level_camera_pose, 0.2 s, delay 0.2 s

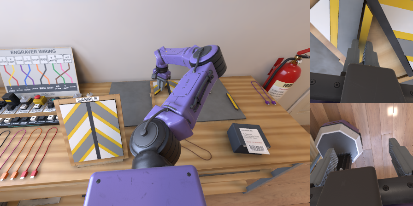R 348 447 -370, 0 100 0, 7 0 -100, 94. L 39 546 683, 0 100 0, 77 0 -64, 12. Base. Head 86 45. Camera 593, 0 71 71, 100 0 0
R587612158500600500507500400094 L510637421500600500577500436012 B500500500 E500500

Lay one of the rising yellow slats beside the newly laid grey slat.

L510638421500600500577500436010
